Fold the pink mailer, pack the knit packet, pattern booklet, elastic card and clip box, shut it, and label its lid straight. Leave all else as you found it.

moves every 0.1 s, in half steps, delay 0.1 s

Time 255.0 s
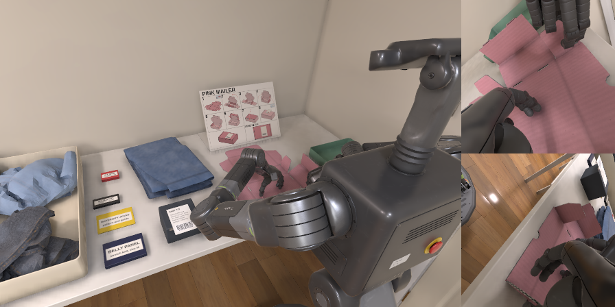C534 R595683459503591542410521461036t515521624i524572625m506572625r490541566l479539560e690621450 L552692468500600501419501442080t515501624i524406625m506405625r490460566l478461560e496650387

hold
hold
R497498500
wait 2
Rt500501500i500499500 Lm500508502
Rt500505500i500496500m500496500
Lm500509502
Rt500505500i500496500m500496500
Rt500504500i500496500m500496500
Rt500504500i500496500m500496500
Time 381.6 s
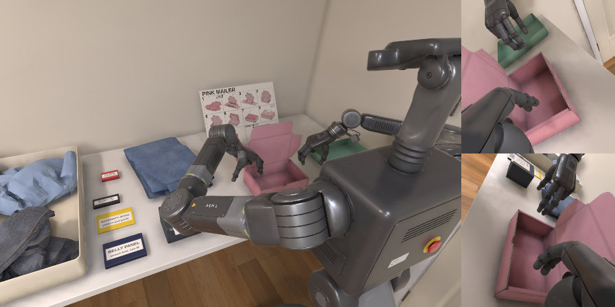C534 R595662479495600501400495497060t515509624i524585625m507584625r490540566l479539560e689614454 L526666458501600499412500452096t515512623i524395624m506394626r490459566l479461560e479636379

R617486488500538514500
R617484488500538514500
R608486487499534513500
R575490491501522509500
hold
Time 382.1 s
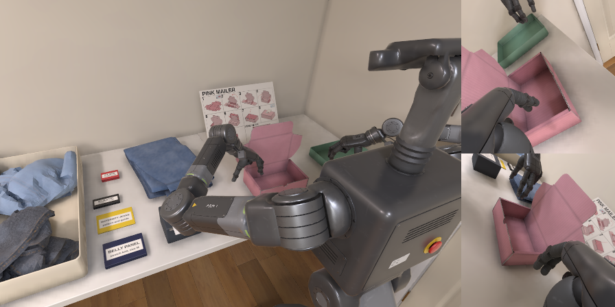C534 R622659477483599504405483527060t515509624i524585625m507584625r490540566l479539560e713599429 L526666458501600499412500452096t515512623i524395625m506394626r490459566l479461560e479636379

R502498499500502500500
hold
hold
hold
hold
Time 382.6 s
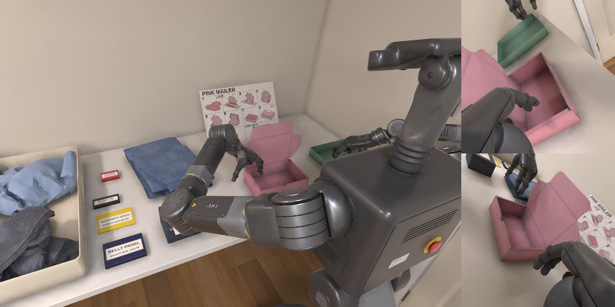C534 R624658477483598505406482528060t515509624i524585625m507584625r490540566l479539560e715596425 L526666458501600499412500452096t515512623i524395625m506394626r490459566l479461560e479637379

hold
R499496496
R498496494 L496498498
hold
hold
hold
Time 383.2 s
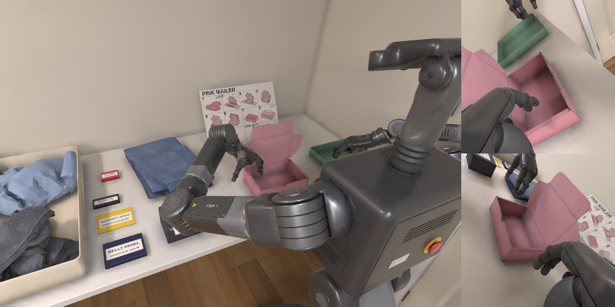C534 R624658476483598505406482528060t515509624i524585625m507584625r490540566l479539560e715595425 L526666458501600499412500452096t515512623i524395625m506394626r490459566l479461560e479636379

L492494489500484500500
L483490480500470500500
L479486473500460500500e471494452
L479486473500458500500
L480486472500458500500
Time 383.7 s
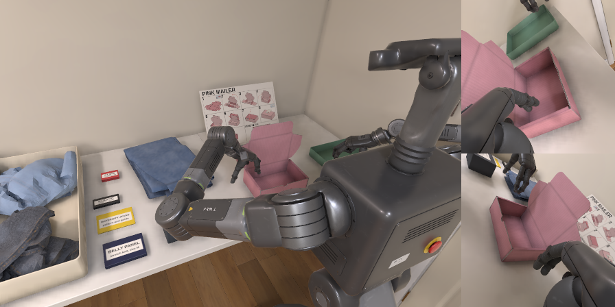C534 R624658476483598505406482528060t515509624i524585625m507584625r490540566l479539560e715595425 L523665455501600499421500439096t515512623i524395625m506394626r490459566l479461560e476636373

L480486472501458502500
L475484469501458502500
L471482466500458500500
L466484465500458500500
L462488463500458500500
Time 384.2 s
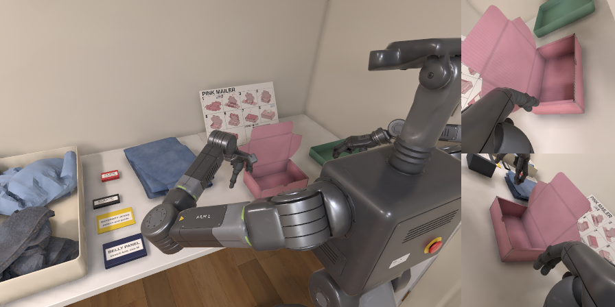C534 R624658476483598505406482528060t515509624i524585625m507584625r490540566l479539560e715595425 L518661448500600500448500415096t515512623i524395625m506394626r490459566l479461560e470635362

L459490466500458500500
L456492465500460500500
L451494466500466500500
L445498463500472500500
L426500454500476500500
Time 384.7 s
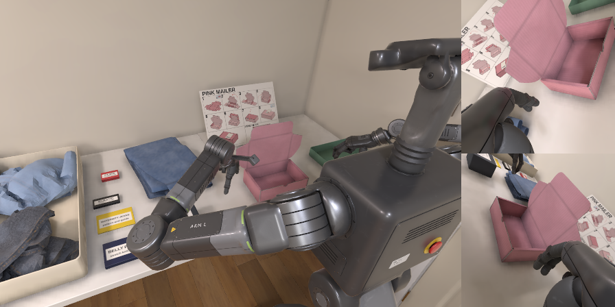C534 R624658476483598505406482528060t515509624i524585625m507584625r490540566l479539560e715595425 L508659439500600500479500402096t515512623i524395625m506394626r490459566l479461560e467632349

L407502445500478500500
L393502439498478501500
L392502437498476501500
L393502439500476500500
L393502439500476500500
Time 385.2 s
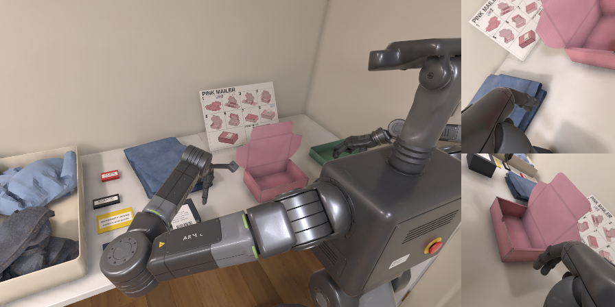C534 R624658476483598505406482528060t515509624i524585625m507584625r490540566l479539560e715595425 L487659426500600500498500400096t515512623i524395625m506394626r490459566l479461560e463620328

L393502439500476500500
L393502439500476500500
L392502437500476500500
L393502439500476500500
L393504439498476501500
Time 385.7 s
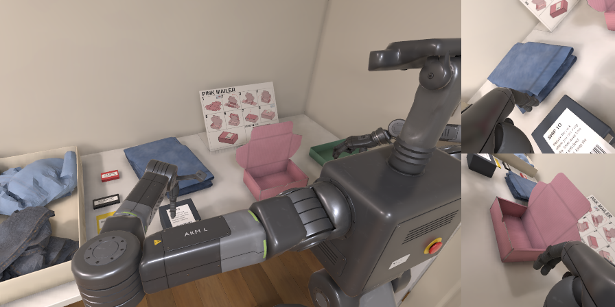C534 R624658476483598505406482528060t515509624i524585625m507584625r490540566l479539560e715595425 L461660411500600501518501402096t515512623i524395625m506394626r490459566l479461560e465596310

L393504439498476501500
L394506438499476498500
L397508441500478500500
L413526449500480500500
L435548463498486501500
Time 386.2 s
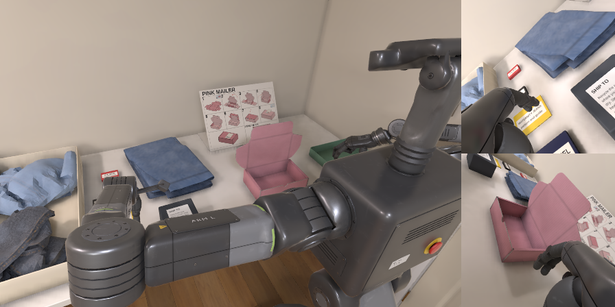C534 R624658476483598505406482528060t515509624i524585625m507584625r490540566l479539560e715595425 L436661395500600500538500407096t515512623i524395625m506394626r490459566l479461560e468582305

L463580479500492500500
L485594493
L497572500
L501532502498500501500
hold
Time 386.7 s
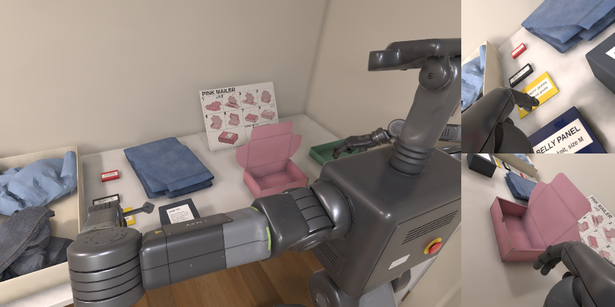C534 R623658476483598505406482528060t515509624i524585625m507584625r490540566l479539560e715595425 L427678389501600501544500410096t515512623i524395625m506394626r490459566l479461560e466590307

hold
hold
hold
hold
L499498506
hold
